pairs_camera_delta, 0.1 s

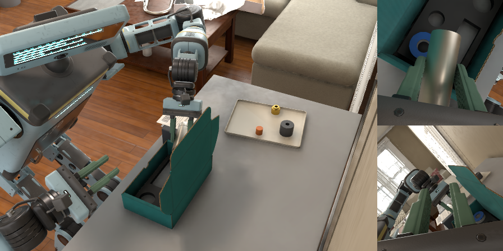R -174 90 885, 70 -54 47, 66 74 -14, 26. L -23 41 1233, -6 98 20, -99 -9 14, 38. Base. Camera 949, -2 -76 -65

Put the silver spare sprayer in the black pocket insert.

R: position x=+0 y=+0 z=-1 rotation rx=+0.0 ry=+0.1 rz=+0.0 | L: position x=-29 y=+22 z=-21 rotation rx=+0.0 ry=+7.7 rz=+7.2 grip=-7 | base forward=+0 left=+0 turn_left=+0.0
